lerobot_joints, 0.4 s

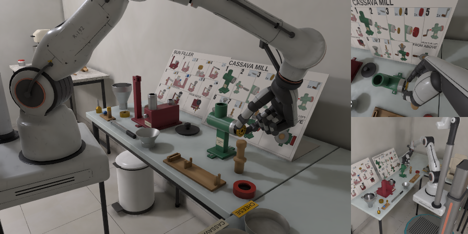R joints 34 38 79 2 87 -59, 583 -196 120, -48 47 -74, 86 11 -49, 18, tips 21 40 176, 22 93 178, 9 64 89, -15 61 80, -31 59 72. Torso joints 479. Base. Camera 18 -755 435, 47 81 -35, 87 -50 0
{"j1.pos": 33.5, "j2.pos": 38.1, "j3.pos": 79.0, "j4.pos": 2.2, "j5.pos": 87.1, "j6.pos": -58.9, "grip.pos": 13, "thumb_x.pos": 21.4, "thumb_y.pos": 39.6, "thumb_z.pos": 176.1, "index_x.pos": 21.9, "index_y.pos": 92.8, "index_z.pos": 177.9, "middle_x.pos": 9.3, "middle_y.pos": 64.0, "middle_z.pos": 88.8, "ring_x.pos": -14.6, "ring_y.pos": 60.9, "ring_z.pos": 79.5, "little_x.pos": -31.1, "little_y.pos": 59.4, "little_z.pos": 72.3, "t1.pos": 479.1, "forward.pos": 0.0, "left.pos": 0.0, "turn_left.pos": 0.0}

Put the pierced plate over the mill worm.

{"j1.pos": 33.8, "j2.pos": 38.4, "j3.pos": 78.6, "j4.pos": 2.0, "j5.pos": 87.4, "j6.pos": -59.2, "grip.pos": 2, "thumb_x.pos": 22.5, "thumb_y.pos": 51.2, "thumb_z.pos": 173.4, "index_x.pos": 23.5, "index_y.pos": 81.8, "index_z.pos": 175.3, "middle_x.pos": 9.3, "middle_y.pos": 64.0, "middle_z.pos": 88.6, "ring_x.pos": -15.0, "ring_y.pos": 61.4, "ring_z.pos": 79.2, "little_x.pos": -30.2, "little_y.pos": 59.0, "little_z.pos": 72.8, "t1.pos": 479.0, "forward.pos": 0.0, "left.pos": 0.0, "turn_left.pos": 0.0}
